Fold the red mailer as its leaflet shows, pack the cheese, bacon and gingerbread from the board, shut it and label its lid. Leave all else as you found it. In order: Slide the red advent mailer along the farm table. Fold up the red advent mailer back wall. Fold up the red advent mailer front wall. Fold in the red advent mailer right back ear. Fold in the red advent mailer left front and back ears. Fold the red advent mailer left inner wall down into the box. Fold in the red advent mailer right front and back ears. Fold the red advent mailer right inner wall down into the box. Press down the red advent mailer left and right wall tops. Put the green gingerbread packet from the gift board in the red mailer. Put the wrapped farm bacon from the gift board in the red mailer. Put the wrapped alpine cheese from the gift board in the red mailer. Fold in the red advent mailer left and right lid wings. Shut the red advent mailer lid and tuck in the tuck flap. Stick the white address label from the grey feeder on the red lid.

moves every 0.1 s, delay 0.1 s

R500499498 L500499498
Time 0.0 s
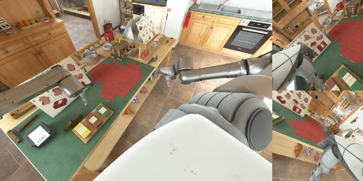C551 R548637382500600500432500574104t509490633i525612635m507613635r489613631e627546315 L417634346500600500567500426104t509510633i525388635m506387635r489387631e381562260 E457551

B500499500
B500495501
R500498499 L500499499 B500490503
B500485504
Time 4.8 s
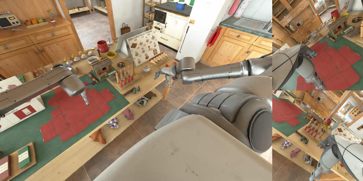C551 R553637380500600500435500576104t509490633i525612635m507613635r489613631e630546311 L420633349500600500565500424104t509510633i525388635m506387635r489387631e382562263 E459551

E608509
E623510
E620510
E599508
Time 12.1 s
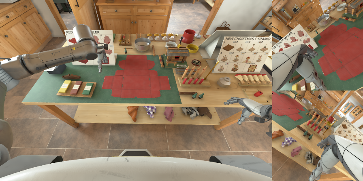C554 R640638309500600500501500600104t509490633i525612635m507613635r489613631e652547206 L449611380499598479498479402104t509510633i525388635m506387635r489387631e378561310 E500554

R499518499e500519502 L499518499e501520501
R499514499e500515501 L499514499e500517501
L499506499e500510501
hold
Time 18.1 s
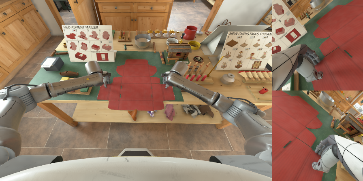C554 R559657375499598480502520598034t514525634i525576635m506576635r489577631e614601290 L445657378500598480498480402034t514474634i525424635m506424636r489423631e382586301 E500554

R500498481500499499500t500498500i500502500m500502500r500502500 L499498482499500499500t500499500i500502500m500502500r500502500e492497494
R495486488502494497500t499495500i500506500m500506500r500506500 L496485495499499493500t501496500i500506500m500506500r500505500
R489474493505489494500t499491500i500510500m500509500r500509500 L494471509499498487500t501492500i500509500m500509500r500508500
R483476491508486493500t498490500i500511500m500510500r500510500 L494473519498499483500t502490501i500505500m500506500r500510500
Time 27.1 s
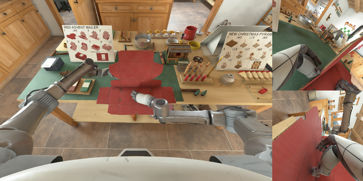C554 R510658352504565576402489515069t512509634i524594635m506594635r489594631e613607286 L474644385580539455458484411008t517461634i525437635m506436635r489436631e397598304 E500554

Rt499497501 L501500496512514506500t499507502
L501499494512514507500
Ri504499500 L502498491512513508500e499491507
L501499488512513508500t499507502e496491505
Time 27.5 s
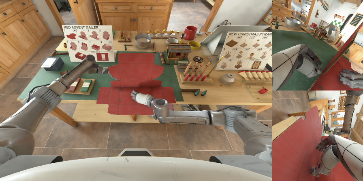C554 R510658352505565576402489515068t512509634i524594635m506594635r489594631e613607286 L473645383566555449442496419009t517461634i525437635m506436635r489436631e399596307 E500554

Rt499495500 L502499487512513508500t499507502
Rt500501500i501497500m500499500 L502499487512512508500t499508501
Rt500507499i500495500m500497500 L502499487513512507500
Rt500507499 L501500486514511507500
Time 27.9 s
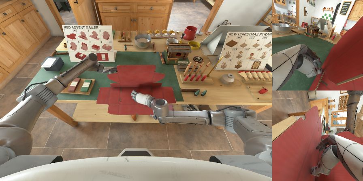C554 R510658352505565576402489516068t512509634i524594635m506593635r489594631e613607286 L473645378550571450428502430009t517461634i525437635m506436635r489436631e397593308 E500554

Rt500506500i500495500m500499500 L502501485514510507500t498508502
R502511499t500505500i501497500 L502502484514510507500
Rt500503500m500501500 L502504483515510507500
Rt500502500i501498500m500501500 L501505483515509507500
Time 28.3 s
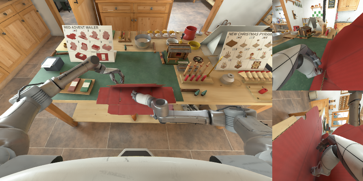C554 R510658352505565576402490515066t512510634i523594635m506592635r489594631e613606287 L473646372536585460418508443010t516462635i525437635m506436635r489436631e392592305 E500554

Rt500501500 L501504487511506504500
Rm500501500 L500502493t499507501
Rt500500501i501499500
L501502497499500500500t499508501
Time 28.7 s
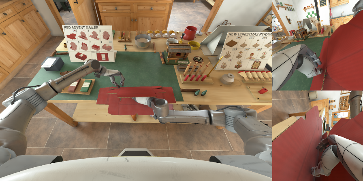C554 R510658352505565576402490515067t512509633i523593635m506592635r489594631e613606287 L473647369529591470414511451010t516462635i525437635m506436635r489436631e388592302 E500554

L501502498
L497502505495497499500
L491503515489492498500
L487504522485488496500
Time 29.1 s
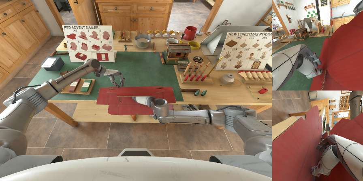C554 R510658352505565576402490515067t512510634i523594635m506593635r489594631e613606287 L472647371530589466415509448012t516465635i525437635m506436635r489436631e389592303 E500554

Rt500499500 L484504522485487495500
Rm500501500 L481507519488486495500t500502500
L478510516490485495500t500501500
L476512514491484494500t500499500
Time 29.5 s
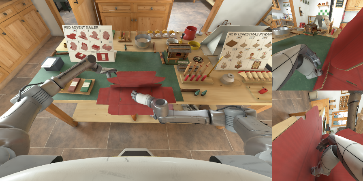C554 R510658352505565576402490515068t512509634i523593635m506593635r489594631e613606287 L465649379544579457427503432015t516467635i525437635m506436635r489436631e393592306 E500554

L476512512492483494500
L479510508495482496500t500498500e489505488
L481508504497482497500t500498500e482504482
L486502492500485499500t500498499
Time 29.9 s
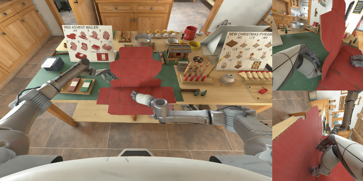C554 R510658352505565576402490515068t512509634i523593635m506594635r489594631e613606287 L456654384560571462446500416013t516466635i525437635m506436635r489436631e391595303 E500554

L494496478501489502500i500499500m500499500r500499500
L504491469503497505500t500503499i500496500m500496500r500496500
L514489467504505508500t499508500i500492500m500493500r500492500
L518491473506510510500t498513500i500490500m500490500r500490500
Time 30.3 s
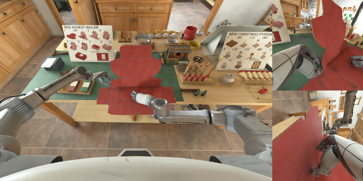C554 R510658352505565576402490515068t512509634i523593635m506594635r489594631e614606287 L455652375560574470456500410014t516464634i525434635m506434635r489434631e379593292 E500554

L517493481507513511500t497516500i500489500m500489500r500489500
L514495488507515510500i500486500m500489500r500489500
L513495493507515510500i500486500m500491500r500490500
L512495495507516510500i501487500m500494500r500494500
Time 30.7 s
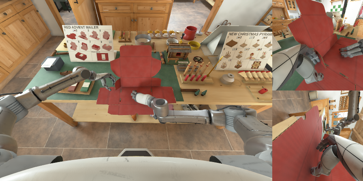C554 R510658352505565576402490515068t512509634i523593635m506594635r489594631e613606287 L460649368542585469440501420044t513481634i524421635m506421635r489420631e375589292 E500554

L511495496508516509500i501491500
L511495497509516508500
L511495498509516508500i501498500
L511496499509516508500i501500500
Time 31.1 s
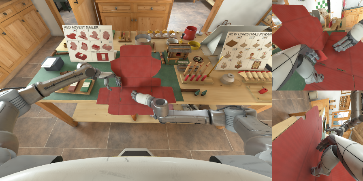C554 R510658352505565576402490515068t512509634i523593635m506594635r489594631e613606287 L463648366526592472425501434052t513482634i525411635m506416635r489416631e378586297 E500554

L512496498509516507500i501501500
L513496499509516506500i500504500e509493513
L515498500509516506500i499505500e511494514
L518501499509516505500e512498513
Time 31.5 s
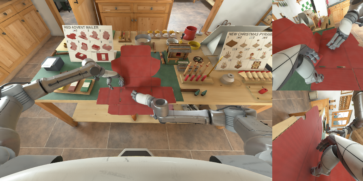C554 R510658352505565576402490515068t512509634i523593635m506594635r489594631e613606287 L467647366510598482410501456051t513482634i525413635m506417635r489416631e381584302 E500554

L520506495510516504500
L523513486510517502500i500501500
L526522477510517502500
L521523480508512501500r500499500
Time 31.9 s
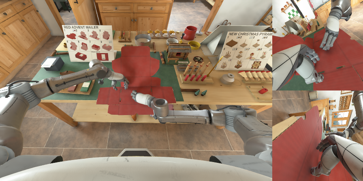C554 R510658352505565576402490515068t512509634i523593635m506594635r489594631e613606287 L475651363502600495402501478050t513482634i525416635m506416635r489417631e385585305 E500554

L510519491
R501501491498500502500 L502517498
R499489478497500501500t500501500i502496501m500497500r500495500 L501515500
R494484466496500500500t500510500i501491501m500494500e504494502 L500514499
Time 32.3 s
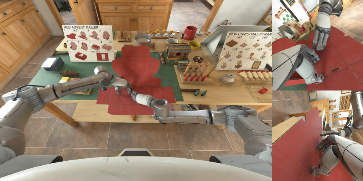C554 R510657350505566575402490515068t512509634i524593635m506594635r489594631e614606287 L480657359501600500401501486051t513484633i525416635m506417635r489416631e388590304 E500554

R490487459495499498500t501522497i500486499m500491499 Lt500499500
R488493456494499496500t500499500i500499500m500500501r500499500 Lt500495500i500501500m500500501
R488496454494499495500t499496500i500502500m500499500r500498500 Lt501490500i500504500m500501500
R490499454495499495500t498490501i500507501m500502501r500500499e490510499 Lt501488500
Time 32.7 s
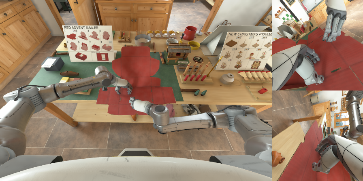C554 R506653333507571570401495515050t514520634i525584635m506588635r489589631e613605288 L480658360501600500401501485051t513485633i525417635m506418635r489416631e388590304 E500554

R492504454496499496500r500500499e490514493 Lt501488500
R495509455497499498500m500501500r500501500e493518484 Lt501489500
R498514457t500499500e497520476 Lt501491500
R501522467e499517475 Lt501492500i500503500
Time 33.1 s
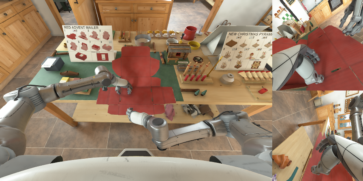C554 R503655314508574567401500513059t512514634i524589636m506589635r489589631e610611285 L480657360500600500401500485050t513484634i525417635m506418635r489416631e388590305 E500554

R501531481e499513479 Lt500493500
R500532500e498507490 Lt500494500i500502500m500499500
R499526518e497500502
R500516520e498497506
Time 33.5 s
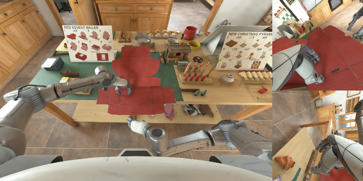C554 R503667309509574567401500513059t512513634i524589636m506589635r489589631e609617276 L480657360500600500401500485051t513485634i525417635m506418635r489416631e388590305 E500554

hold
R501501505 Lt500493500
R500500504 Lt501492500i500503500
Rr497501501 Lt501492500
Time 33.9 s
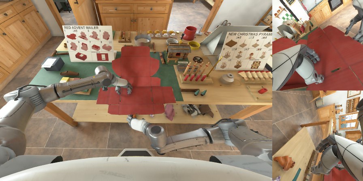C554 R503670312508574567401500512059t512513634i524589636m506589635r491588631e609616278 L480658360500600500401500485051t513484634i525417635m506418635r489416631e388590305 E500554

R498491505r497502501 Lt501492500
R495479507 Lt501492500
R492471512r496503500 Lt501492500
R491470516e491492522
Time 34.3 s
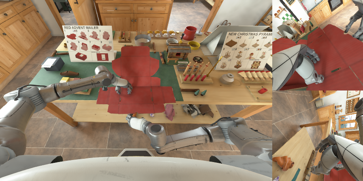C554 R502666312508574567401499512059t512513634i524589636m506589635r491586631e608616279 L480658360500600500401500485051t513484634i524417635m506418635r489416631e388590305 E500554

R490472520r496508501e490490525
R489476524r495510501
R491480527r496508501
R493483528r497506500
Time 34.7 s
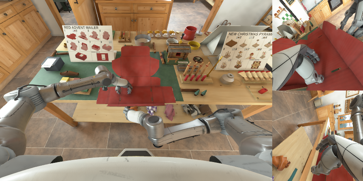C554 R498655319508574567401499512059t512513634i524589636m506589635r488588632e606612288 L480657360500600501401500486051t513485634i524418635m506418635r489416631e388590305 E500554

R496488530
R497493532r499506500
R499500533e498487515
R500506532r499504500e498489513
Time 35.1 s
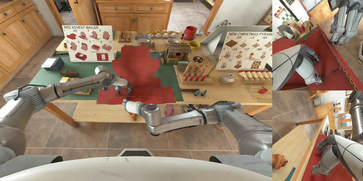C554 R497650330508574566401500513059t512513634i524589636m506589635r487590632e604607295 L480657360500600501401500486051t513485634i524418635m506418635r489416631e388590305 E500554

R500506523r499503500
R500502511r500501500
Rr502497500
Rr502496500
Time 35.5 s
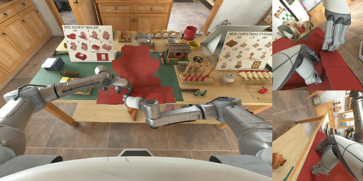C554 R497652339508574566401500513059t512513634i524589636m507588635r487594631e603604298 L480657360500600501401500486051t513484634i524417635m506418635r489416631e388590305 E500554

Rr501496500
R501489492
R502474479499501500500
R506470478496505501500
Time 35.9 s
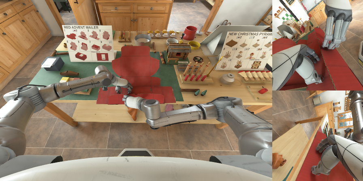C554 R497649337508574566401499513059t512513634i524589636m507589635r489589631e604604298 L480657360500600501401500486051t513485634i524417635m506418635r489416631e388590305 E500554

R512477487491509502500
R517484495488512503500
R519485498487514504500
R518486498487514504500
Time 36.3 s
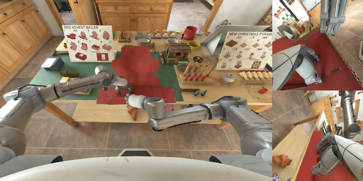C554 R502640331513583555403498526060t512513634i524589636m507589635r488589631e607602298 L480657360500600501401500486051t513484634i524417635m506418635r489416631e388590305 E500554

R518487499487514504500e510491500
R519487499488514504500e511490500
R519487500488514504500
R521489506489513505500
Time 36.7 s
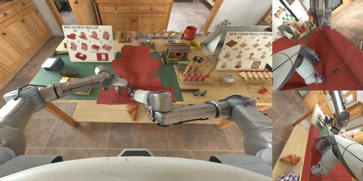C554 R509636330516591538410498543060t512513634i524589636m506589635r488589631e611599297 L480658360500600501401500486051t513484634i524417635m506418635r489416631e388590305 E500554

R525492514490514507500
R528495522492515509500
R530497526493515509500
R531498528494515509500
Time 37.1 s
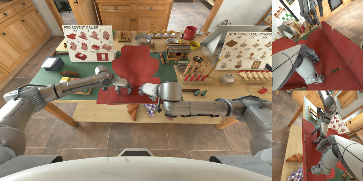C554 R521632335511597520422496563060t512513634i524589636m506589635r488589631e619594293 L480657360500600501401500486051t513485634i524417635m506418635r489416631e388590305 E500554

R531498529494515510500
R532498529494515510500
R531498528494515510500
R531499528494515509500e515488489
